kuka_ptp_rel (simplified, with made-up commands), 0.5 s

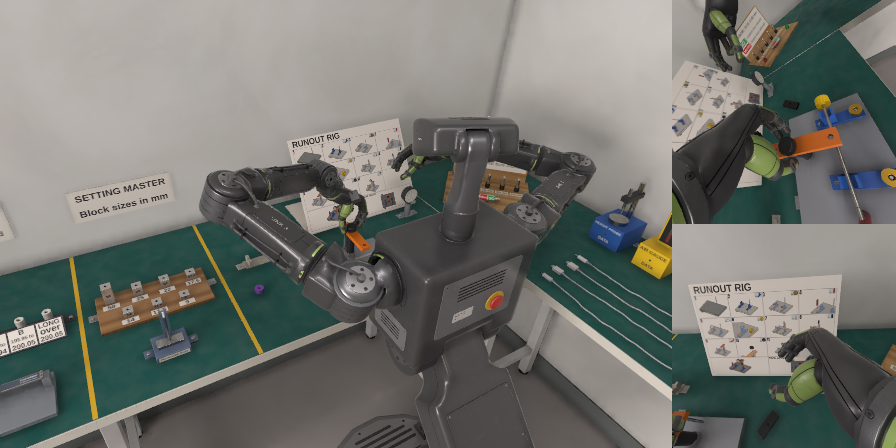R joints 105 75 -93 118 79 -49 79, 500 -231 203, 17 62 -76, 96 -27 0, 45, tips 15 17 124, 24 76 126, 6 76 126, -10 40 66, -21 39 60. L joints 114 32 -110 111 109 -40 -2, 409 -5 127, 0 0 -100, -25 97 0, 38, tips 15 -20 125, 24 -73 125, 6 -73 125, -10 -41 65, -22 -39 59. Torso joints 368. Base. Camera -507 581 882, 71 -42 -57, -49 -87 2

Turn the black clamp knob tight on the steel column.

R: PTP_REL {A1 -0.12, A2 -0.10, A3 -0.08, A4 -0.01, A5 -0.23, A6 0.11, A7 0.15}
R: GRIP(44.9)
L: PTP_REL {A1 7.03, A2 -5.69, A3 -3.83, A4 9.99, A5 -33.83, A6 -9.35, A7 69.16}
SET_torso({t1 1.1})
